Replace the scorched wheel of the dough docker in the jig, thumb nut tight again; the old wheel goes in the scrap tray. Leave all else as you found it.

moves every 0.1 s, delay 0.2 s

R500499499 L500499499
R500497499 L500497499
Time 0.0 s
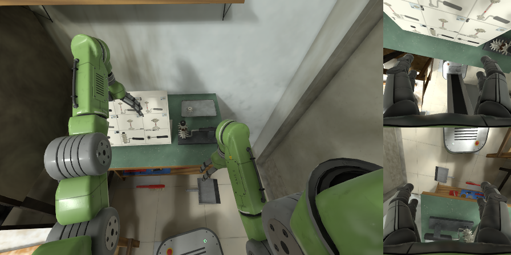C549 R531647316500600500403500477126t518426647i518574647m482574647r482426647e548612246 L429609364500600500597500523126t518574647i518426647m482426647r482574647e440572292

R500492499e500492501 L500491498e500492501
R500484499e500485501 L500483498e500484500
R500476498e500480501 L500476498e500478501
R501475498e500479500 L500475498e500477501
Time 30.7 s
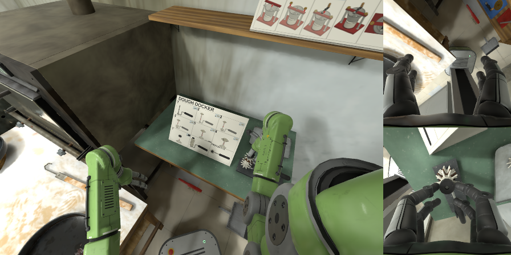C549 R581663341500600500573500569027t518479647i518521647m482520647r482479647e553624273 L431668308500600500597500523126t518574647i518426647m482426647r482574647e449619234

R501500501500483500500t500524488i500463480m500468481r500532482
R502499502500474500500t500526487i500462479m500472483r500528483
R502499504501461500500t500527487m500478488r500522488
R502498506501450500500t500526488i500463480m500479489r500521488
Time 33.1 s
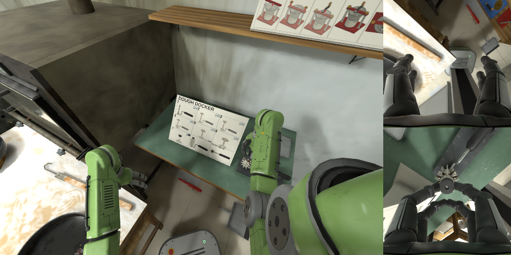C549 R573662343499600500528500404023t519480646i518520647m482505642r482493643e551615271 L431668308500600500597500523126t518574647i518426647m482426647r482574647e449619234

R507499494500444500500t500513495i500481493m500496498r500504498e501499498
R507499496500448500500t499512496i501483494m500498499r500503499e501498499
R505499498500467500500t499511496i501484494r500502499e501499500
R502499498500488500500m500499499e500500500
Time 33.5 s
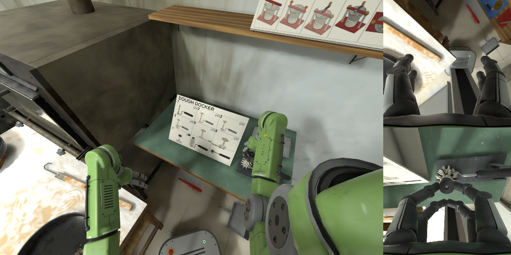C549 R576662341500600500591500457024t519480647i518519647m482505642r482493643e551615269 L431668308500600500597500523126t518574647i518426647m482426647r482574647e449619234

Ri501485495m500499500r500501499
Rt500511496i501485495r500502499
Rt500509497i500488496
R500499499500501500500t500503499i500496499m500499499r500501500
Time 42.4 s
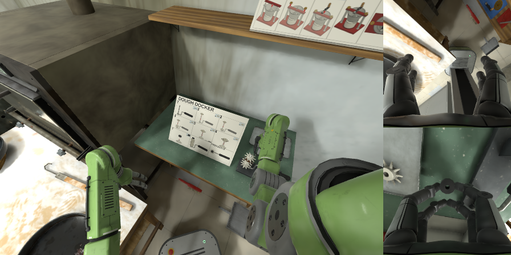C549 R599688362500600499475499403024t518481647i518521647m482506642r482493643e565627293 L431668308500600500597500523126t518574647i518426647m482426647r482574647e449619234

R499511498t500507498i501490497m500505502r500495502
R499505498t500506498i501491498m500505502r500495502
R499501499500500500500t500508497i501488496m500501500r500499500
Rt500509497i501486496m500498499r500502499
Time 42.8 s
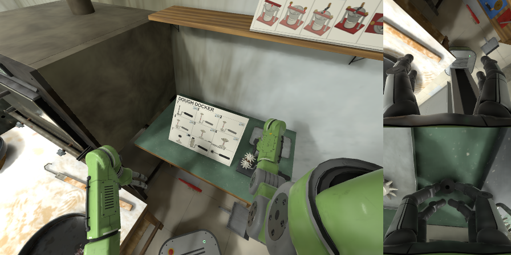C549 R600696363500600500468500405024t518481647i518521647m482509643r482489644e565629294 L431668307500600500597500523126t518574647i518426647m482426647r482574647e449619234

Ri501486495m500497498r500503498
Rt500508497i501488496
Rt500503499i500496499m500501500r500499500
R499499499500499500500t500499500i500501500m500503501r500497501
Rt500499500i500502500m500504501r500496501
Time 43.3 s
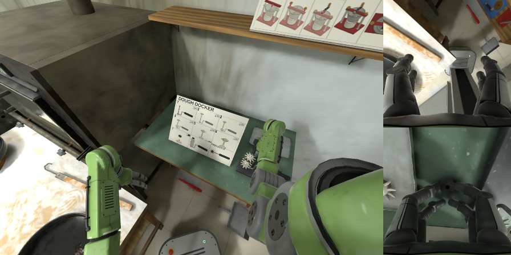C549 R600697363500600500468500405024t518481647i518521647m482509643r482489643e566629294 L431668308500600500597500523126t518574647i518426647m482426647r482574647e449619234

Rt500498500i500502500m500504501r500496501
Rt500498500i500502500m500504501r500496501
R500497499t500495500i500505500m500508501r500493501
R500486499501501500500t500490500i500512500m500515502r500487502
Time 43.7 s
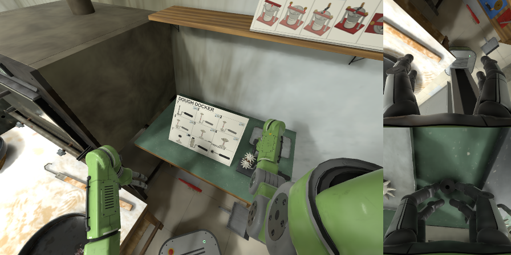C549 R600697363500600500468500405028t518479647i518523647m482512644r482486644e566629294 L431668308500600500597500523126t518574647i518426647m482426647r482574647e449619234

R501475502501504500500t500486499i500515499m500520502r500482502
R503469511500514500500t500484499i500516499m500522501r500479501
R505466520500524500500t500484500i500516500m500521501r500479501
R505467521500530500500t500488500i500511500m500516500r500484500
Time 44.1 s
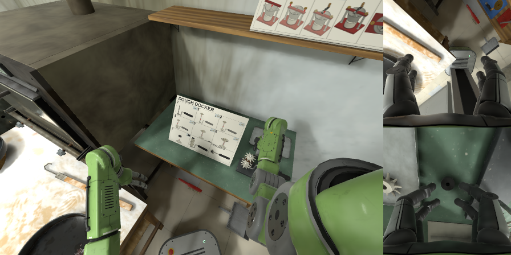C549 R600691363500600501466501406049t518469647i518533647m482526646r482474646e565628294 L431668308500600500597500523126t518574647i518426647m482426647r482574647e449619234

R503470516499532500500
R499473506500533501500m500504500
R494474495500533500500
R491476486500533500500
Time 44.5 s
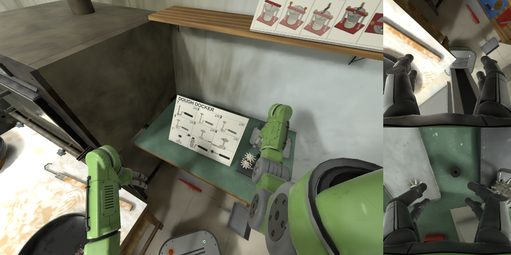C549 R602678372501600500430500428080t518452647i518548647m482547646r482453647e569621302 L431668308500600500597500523126t518574647i518426647m482426647r482574647e449619234

R489477482500533500500
R489479481500533500500
R488480481499533501500
R487482480499533501500
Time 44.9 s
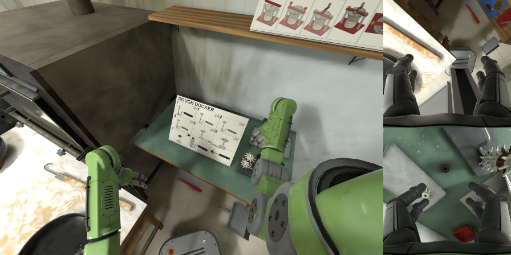C549 R599668368501600501404501471081t518452647i518549647m482549647r482452646e567622299 L431668307500600500597500523126t518574647i518426647m482426647r482574647e449619234

R485484479499533501500
R481488477499533501500
R478492476499532500500
R476497477499530500500
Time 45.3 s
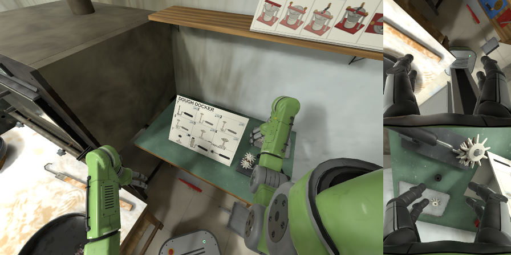C549 R594660359500600501402500521081t518452647i518549647m482549647r482452646e563623293 L431668308500600500597500523126t518574647i518426647m482426647r482574647e449619234

R476500479499527501500
R481502483499520501500
R488502489499513500500
R495501495500506500500
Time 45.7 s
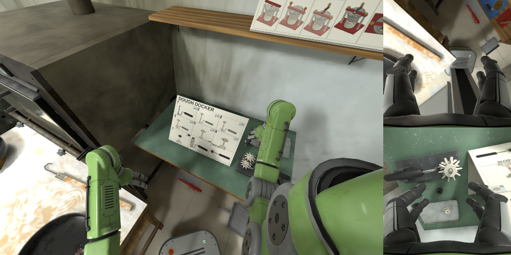C549 R584658351501600501422500563081t518452647i518549647m482549647r482452646e557624284 L431668308500600500597500523126t518574647i518426647m482426647r482574647e449619234

hold
R500500498
hold
R499501498t500504500i500497500m500497500r500503500
